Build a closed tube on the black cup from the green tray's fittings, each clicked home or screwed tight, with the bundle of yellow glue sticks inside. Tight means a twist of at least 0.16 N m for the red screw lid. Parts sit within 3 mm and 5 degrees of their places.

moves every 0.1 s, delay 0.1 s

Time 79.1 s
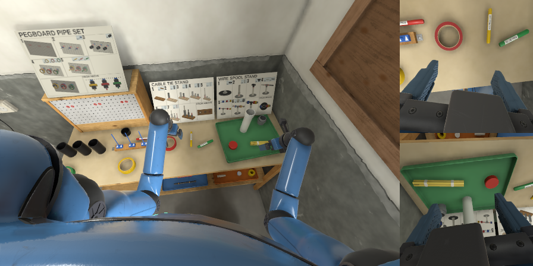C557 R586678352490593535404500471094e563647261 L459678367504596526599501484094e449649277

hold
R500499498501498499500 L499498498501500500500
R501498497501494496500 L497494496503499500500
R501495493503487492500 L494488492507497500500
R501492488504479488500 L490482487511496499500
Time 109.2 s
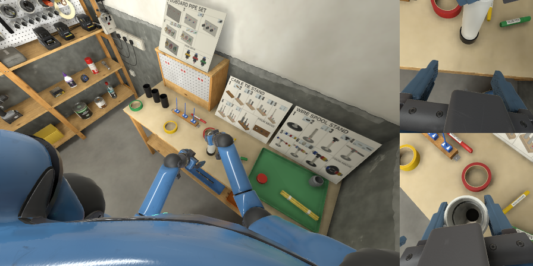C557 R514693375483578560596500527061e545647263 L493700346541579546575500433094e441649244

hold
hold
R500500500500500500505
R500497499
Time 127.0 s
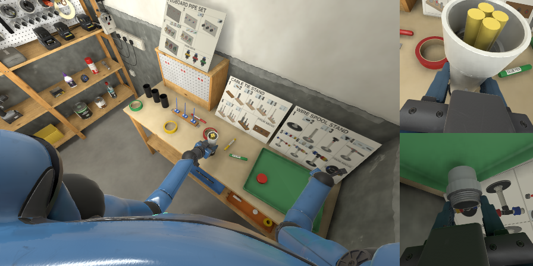C557 R657709323555577532450500586047e566649249 L517710372556553564575500434052e451650268

R447481513498489502500
R444483514498488502500
R444483514498488503500
R443482514498487503500
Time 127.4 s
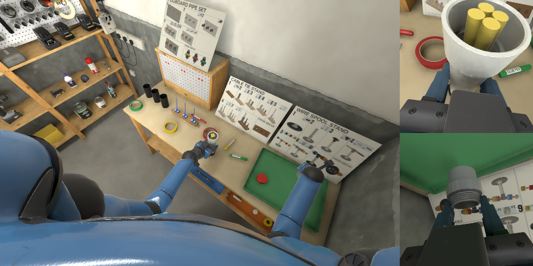C557 R634700328547579538436501577047e557651242 L517710372556553564575500434052e451650268

R443482515499487502500
R443483515499487502500
R443483514499487502500
R443482514500487502500
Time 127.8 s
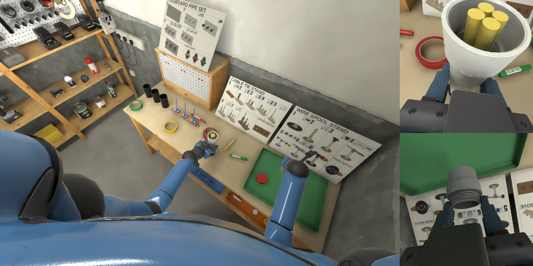C557 R609692334537581545422501563047e552651236 L517710372556553564575500434052e451650268

R442483514500487501500
R443482515501487501500
R443482515501487501500
R443482514501487501500
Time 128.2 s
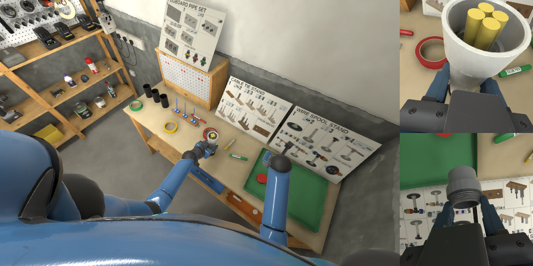C557 R583684341527581551412500547047e552651234 L517710372556553564575500434052e451650268

R442482515502487501500
R442482515502487501500
R443481514502487500500
R443481514502487500500
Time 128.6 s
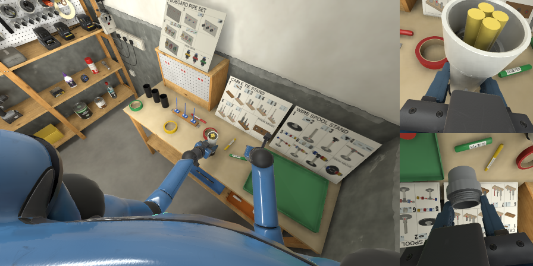C557 R558676347516580557404499528047e552651237 L517710372556553564575500434052e451650268

R442481515503487500500
R443481515504488500500
R445483515503489500500
R451487515503490500500
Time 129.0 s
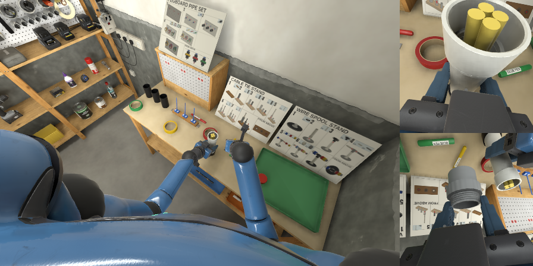C557 R533668353506577563401499510047e550650245 L517710372556553564575500434052e451650268

R460491515503492500500
R472495514502495500500
R482498511501497500500
R490501508
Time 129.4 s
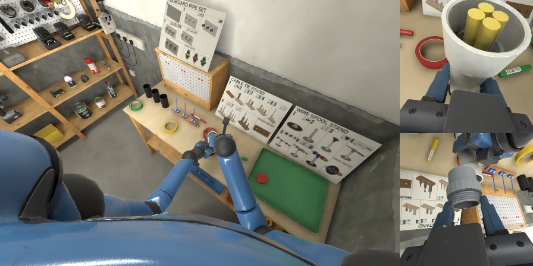C557 R517665359500575566400500500047e546649252 L517710372556553564575500434052e451650268

R495501505
hold
hold
hold
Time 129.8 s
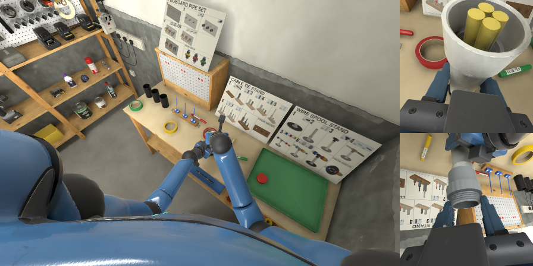C557 R515665361499575566400499499047e545649253 L517710372556553564575500434052e451650268

R500500504
R500501509
R500502515
R500503520
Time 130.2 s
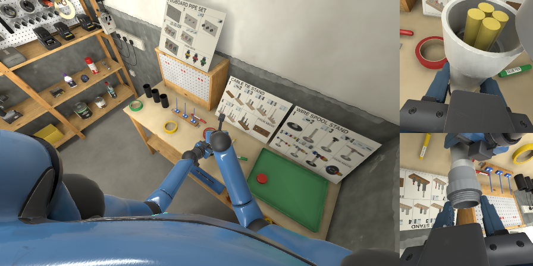C557 R515666365499575566400500499047e544648256 L517710372556553564575500434052e451650268

R500503521
R501504518
R500505512
R500507505
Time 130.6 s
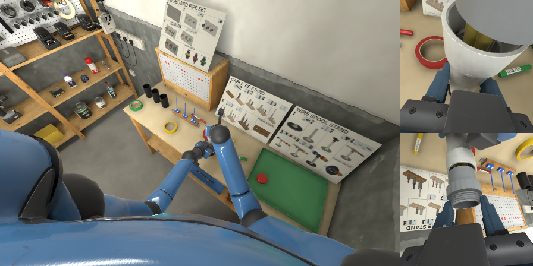C557 R515668372499575566400499499047e543646262 L517710372556553564575500434052e451650268

R500509501
R500511500
R500512499
R500512500
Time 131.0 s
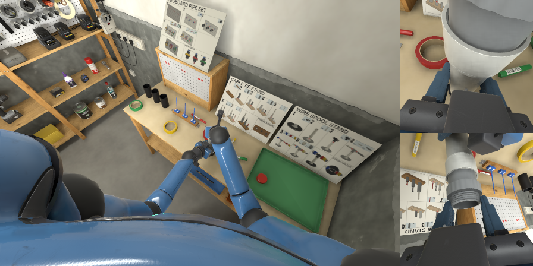C557 R515673373499575566400499499047e543647261 L517710372556553564575500434052e451650268

R500512500
R500512500
R500512499
R500514499
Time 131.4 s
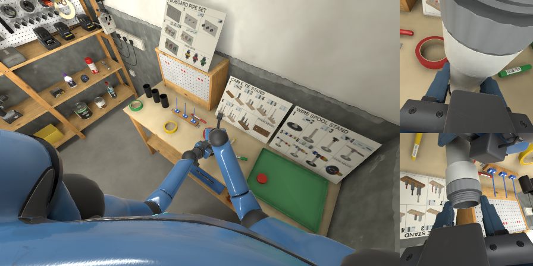C557 R515676374499574567400500499047e543647261 L517710373556553564575500434051e451650268

R500517499
R500519499
L502500502500501500490
hold
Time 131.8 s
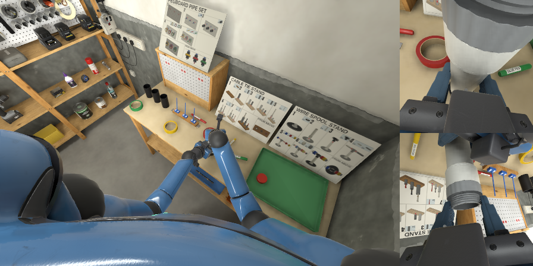C557 R515677374499573568400500500047e544647261 L516710373556553564575500434049e451650269

hold
hold
hold
hold
R501513499 L502500502500500500500
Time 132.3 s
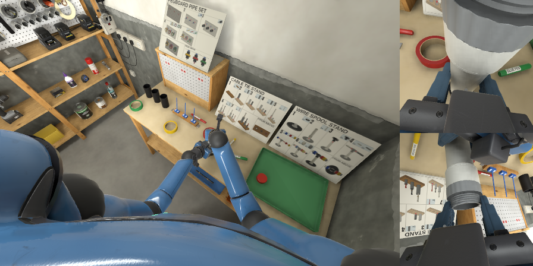C557 R515677374499573568400500500047e544647261 L516710373556553564575500434049e451650269

R501510499
R501504499
R500499499
R500495500
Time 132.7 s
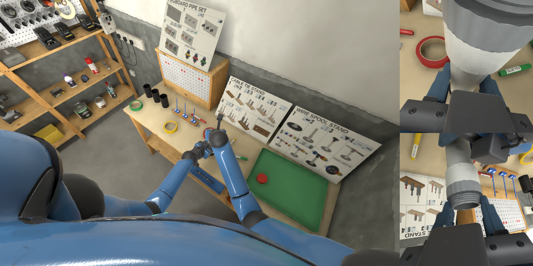C557 R515677373499575567400499499047e543647260 L517710372556553564575500434049e451650267

R500492499
hold
R499493498
hold
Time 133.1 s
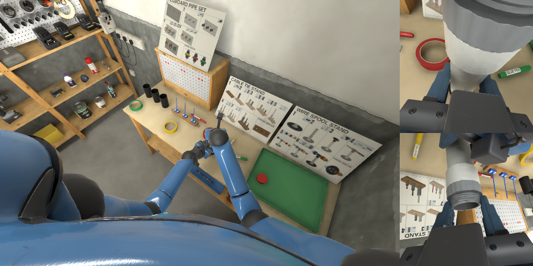C557 R515676373499575566400500499047e543647261 L517709372556552564575501434049e451650267

hold
hold
R499497500
R499499499
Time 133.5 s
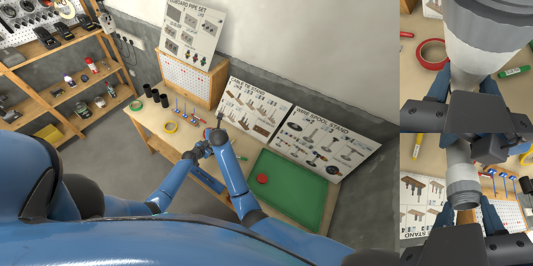C557 R515676373499575566400500499047e543647261 L517709372556552564575501434049e451650267

R499500499
R499501499500500500519
hold
hold
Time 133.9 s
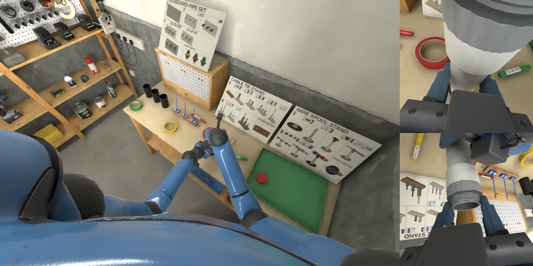C557 R515677373500576565400500499047e543647261 L517710372556552564575500434049e451650268

hold
hold
hold
R500500499500500500528
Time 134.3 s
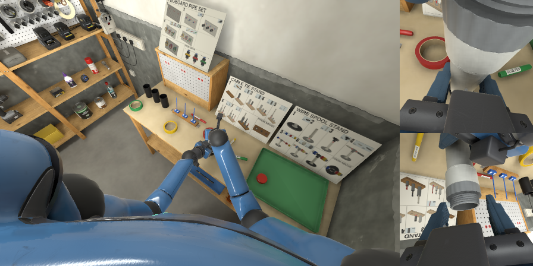C557 R515677373499576566400500499066e543647261 L517710373556553564575500434049e451650268

R500497498
R501494496
R506492492499502502500
R512491486497504503500
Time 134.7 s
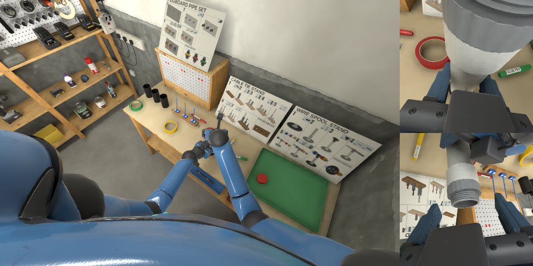C557 R516674371499576565400499501094e544647259 L517710372556553564575500434049e451650268

R523496481494507506500
R533504476491511508500
R543514473489515510500
R549523472487518511500
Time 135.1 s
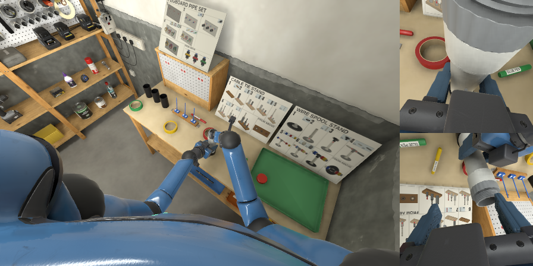C557 R530676360499583555402488518094e548649253 L517710373556553564575500434049e451650268

R550528471487519511500
R549530471487520510500
R549531471486520508500
R548532472486520507500
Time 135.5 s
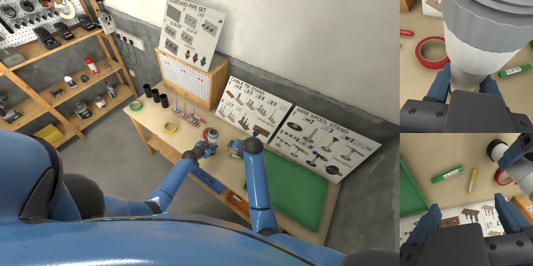C557 R552689348499593537415480549094e552650247 L517710373556553564575500434049e451650268

R548533472486521506500
R547534472486522505500
R546535473486522504500
R544535474486521503500
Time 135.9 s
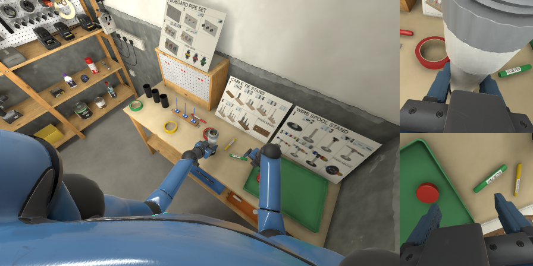C557 R574705335499599517438487578094e555650248 L517710373556553564575500434049e451650268

R538532478488518501500
R531527482491515500500
R521518488494511499500
R512510493496506499500
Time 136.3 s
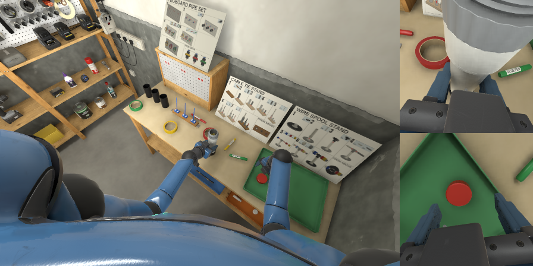C557 R587717327499600502459498591094e558649251 L517710372556553564575500434049e451650268

R506504497498503499500
hold
hold
hold
R499504500
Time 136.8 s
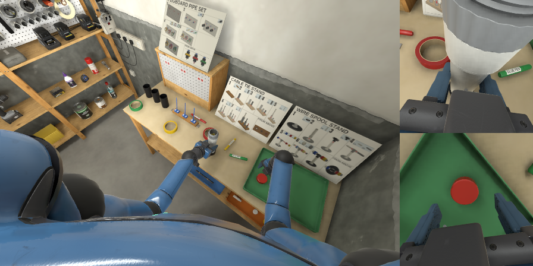C557 R589718326500600500461500592094e559649252 L517710373556553564575500434049e451650268

R499508499
R499514499
R499520498
R498522498
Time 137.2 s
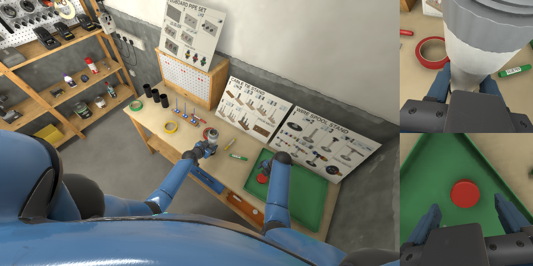C557 R589723325500600500461500592094e559649253 L517710373556553564575500434049e451650268

R498521499
R499516499
R499509499500500500500
R500504500
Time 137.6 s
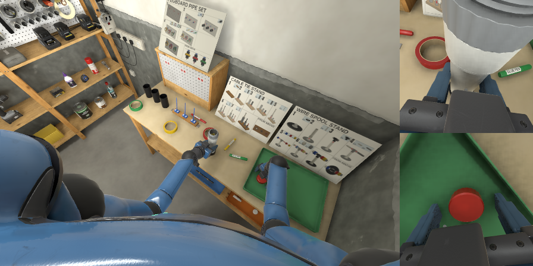C557 R588731325500600500461500592094e559649254 L517710372556553564575500434049e451650268

hold
hold
hold
R500499500500500500460
R500499500500500500460
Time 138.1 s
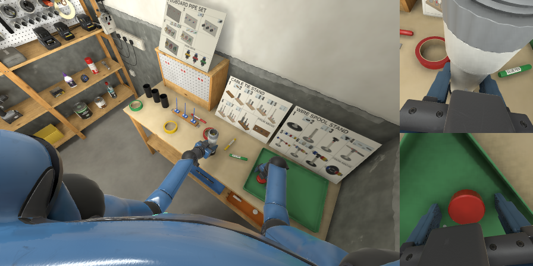C557 R588732325500600500461500592094e560649254 L517710373556553564575500434049e451650268

R499500500500500500460
hold
R500500500
R500500500500500500460
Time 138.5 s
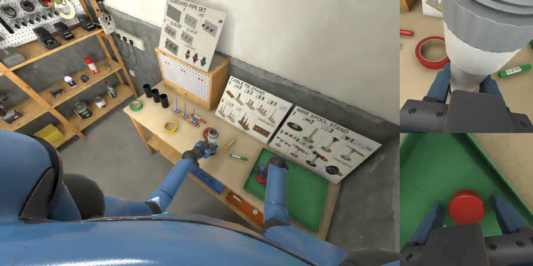C557 R588732325500600500461500592073e560649254 L517710373556553564575500434049e451650268

R500500500500500500460
R500500500500500500490
R500500500500500500490
R500500500500500500490
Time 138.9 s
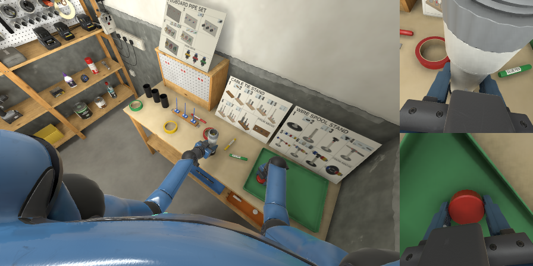C557 R588732325500600500461500592057e560649254 L517710373556553564575500434049e451650268

hold
hold
R500498500
R500494500
R499488501500499500500
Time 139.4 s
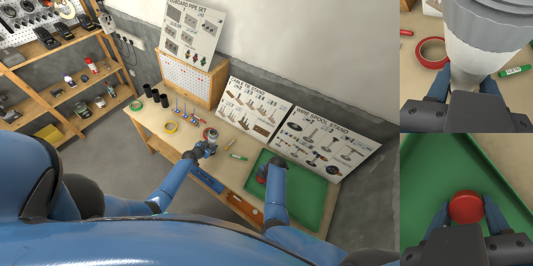C557 R588731325500600500461500592057e559649254 L517710372556553564575500434049e451650268

R496480502500497500500
R491472505500494500500
R485464509501490501500
R479458513501486501500
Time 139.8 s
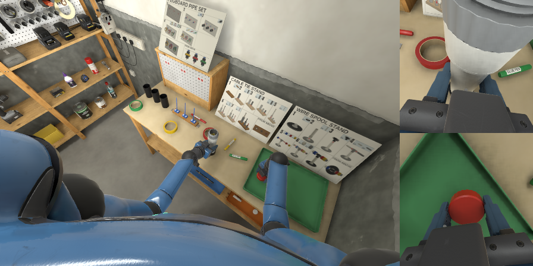C557 R584718327500600501452499588057e558649252 L517710373556553564575500434049e451650268

R474455516501483500500
R470455519502481500500
R467456520502480501500
R465460521501479501500
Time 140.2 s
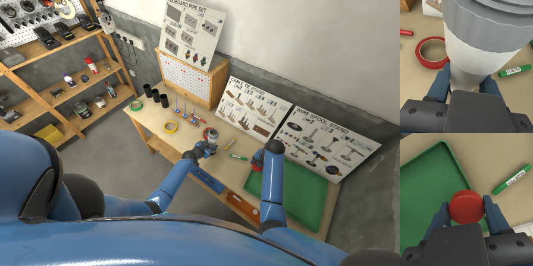C557 R571698335499600504430497571057e556649255 L517710373556553564575500434049e451650268

R462465523501479500500
R458471526502479500500
R455475528503479500500
R453478529503480499500
